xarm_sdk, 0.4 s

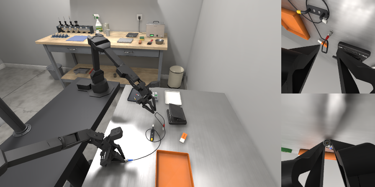R 433 -42 867, 72 -1 -70, -28 92 -29, 13. L 533 215 952, 64 -35 -68, 15 93 -33, 33. Camera 576 -293 1478, -18 76 -63, 98 22 -1
right.set_servo_cartesian([432.8, -42.2, 867.1, -157.4, 40.8, -148.1])
right.set_gripper_position(161)
left.set_servo_cartesian([532.9, 214.5, 952.3, -154.1, 40.4, -171.9])
left.set_gripper_position(425)

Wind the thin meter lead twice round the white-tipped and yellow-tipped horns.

right.set_servo_cartesian([432.8, -42.1, 867.2, -157.5, 40.8, -148.1])
right.set_gripper_position(32)
left.set_servo_cartesian([544.2, 207.2, 940.8, -154.2, 40.4, -172.1])
